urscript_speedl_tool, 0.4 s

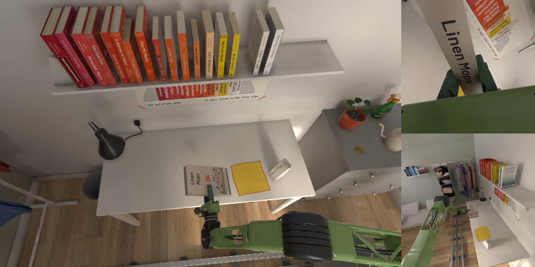R 17 1102 327, -10 3 99, 43 -90 7, 33. Base. Camera 2093, -1 87 50, 100 2 0

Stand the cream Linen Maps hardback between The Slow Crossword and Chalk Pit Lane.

speedl(in_tool([0.054, 0.225, 0.062, -0.02, 0.00, 0.70]), a=5)
rq_move(197)
set_base([0.000, 0.000, 0.000])
